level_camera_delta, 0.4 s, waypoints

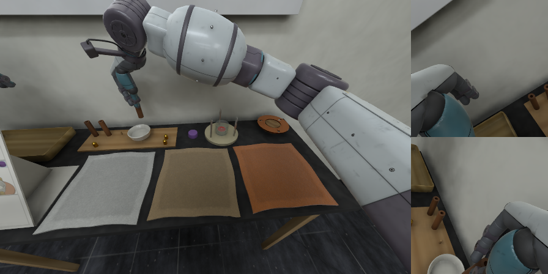R -258 236 454, 0 100 1, -71 -1 70, 9, tips 21 42 153, 30 69 154, 5 74 154. L -597 152 346, 0 100 0, 9 0 -100, 119, tips 21 13 152, 30 -130 154, 6 -130 154. Base. Head -5 42. Camera 411, 0 67 74, 100 0 0

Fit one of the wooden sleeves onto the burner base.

R657472492500500499491t501508498i500496499m500497499 L500500500500500500500 B500500500
